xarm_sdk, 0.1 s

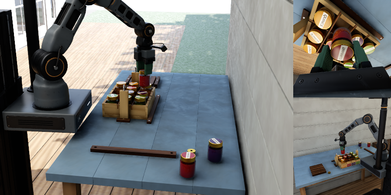R 409 292 978, 0 0 -100, 66 -75 0, 47. Base. Camera 562 -1474 1492, -8 94 -34, 100 8 1
arm.set_servo_cartesian([409.1, 292.0, 978.2, 179.8, -0.2, 41.5])
arm.set_gripper_position(429)
base.move(0.0, 0.0, 0.0)

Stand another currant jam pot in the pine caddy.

arm.set_servo_cartesian([409.1, 292.1, 974.1, 179.8, -0.2, 41.5])
arm.set_gripper_position(357)
